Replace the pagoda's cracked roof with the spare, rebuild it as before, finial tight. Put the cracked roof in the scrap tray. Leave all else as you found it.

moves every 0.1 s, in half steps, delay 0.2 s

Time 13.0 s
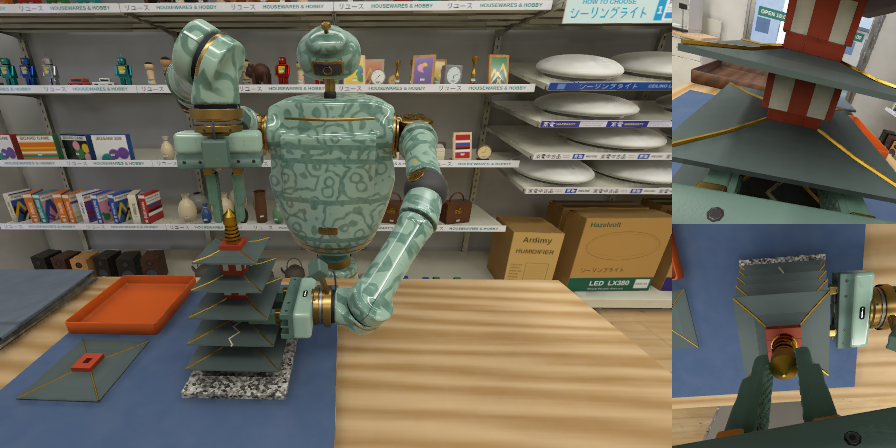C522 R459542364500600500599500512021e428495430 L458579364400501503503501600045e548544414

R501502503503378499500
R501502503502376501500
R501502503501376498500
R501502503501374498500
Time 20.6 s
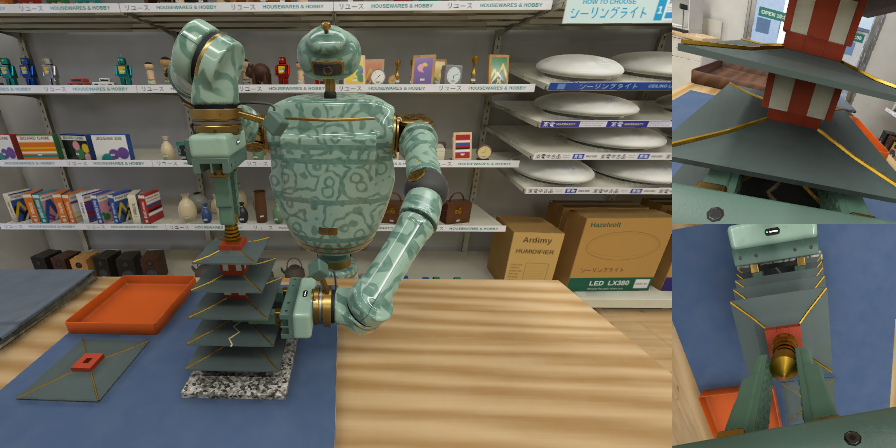C522 R459541364500600500527500404021e429493430 L458579364400500503503501600045e548544414

R499498502501384498500
R499498502500424500500
hold
hold
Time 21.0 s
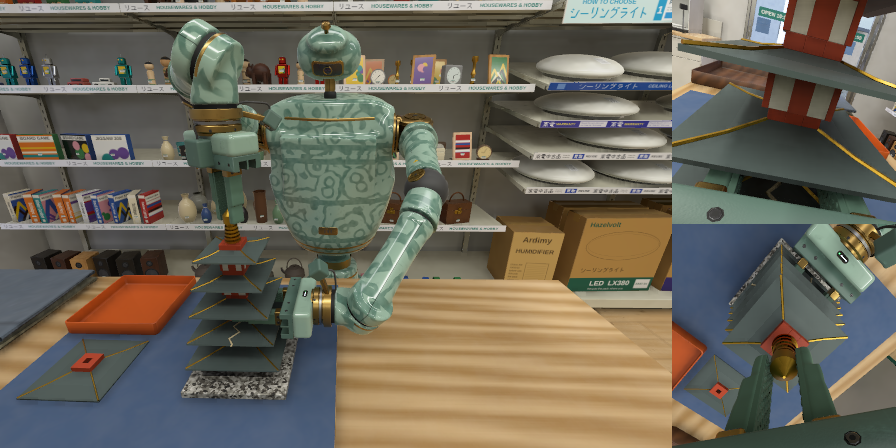C522 R459541364500600500586500448021e430493430 L458579364400500503503501600045e548544414

hold
R499498502500550500510
R499498502500598500500
R499498502500620500500
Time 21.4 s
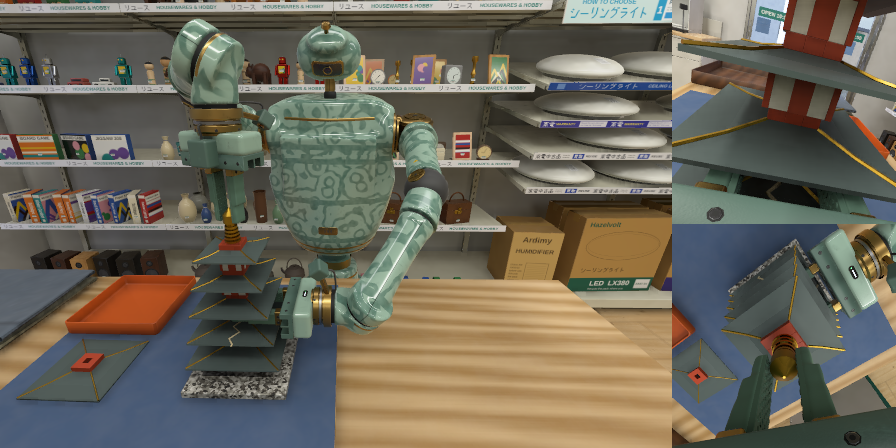C522 R459541364500600500590500457021e430493430 L458579364400500503503501600045e548544414

R499498502499622502500
R500500500499624502500
R502500501500624500500
R502500501500624500500
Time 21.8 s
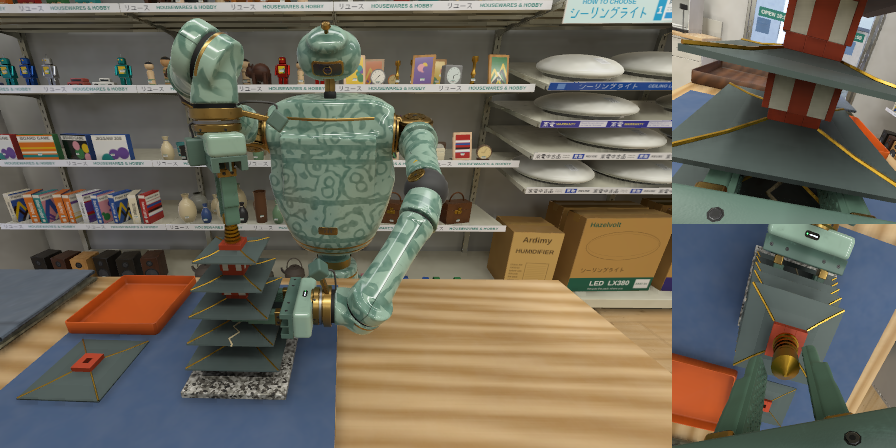C522 R459541365500600500538500407031e429493430 L458579364400500503503502600045e548544414

R499498502500624500500
R499498502499624502500
R499498502499622502500
R500498500499622502500
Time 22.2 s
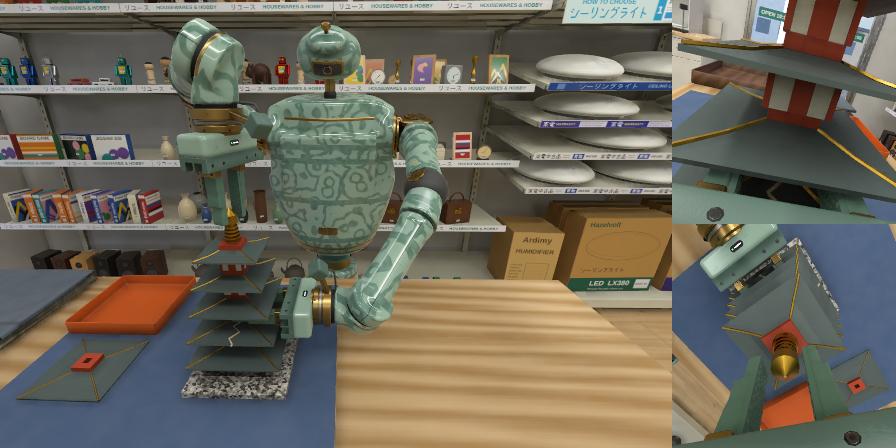C522 R459541365500600500451500413031e430493430 L458579364400500503503501600045e548544414

R500500500500624500500
R500500500500622500500
R499500502500624500500
R501498503499624502500
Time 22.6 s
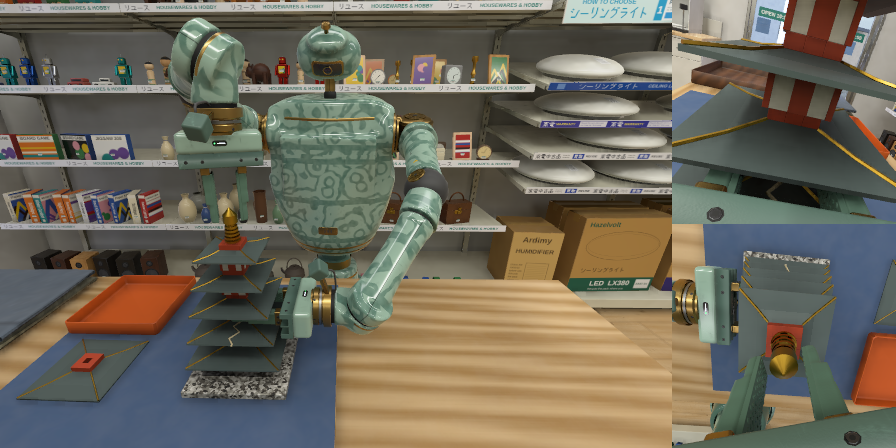C522 R459541364500600500402500482031e430493430 L458579364400500503503501600045e548544414

R499498502499624502500
R500498500499622502500
R500500500500622500500
R501500503500622500500
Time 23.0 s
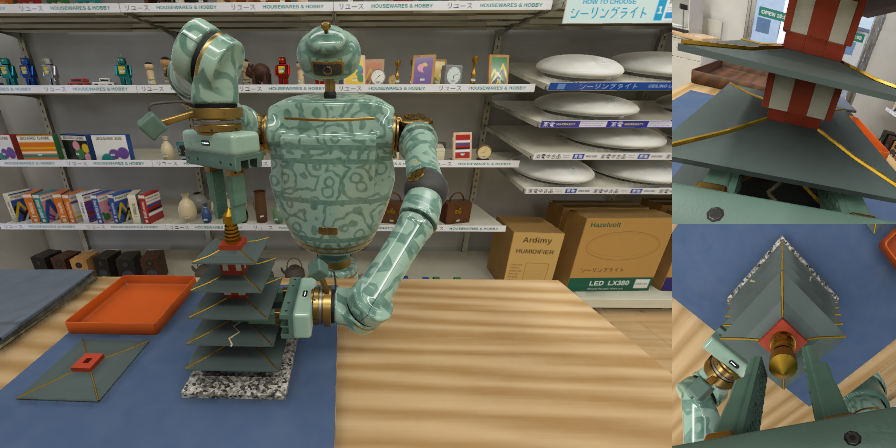C522 R459541365500600500424500565031e429494430 L458579364400500503503502600045e548544414

R499500502500624500500
R499500502499624502500
R500500500499622502500
R500498500500622500500
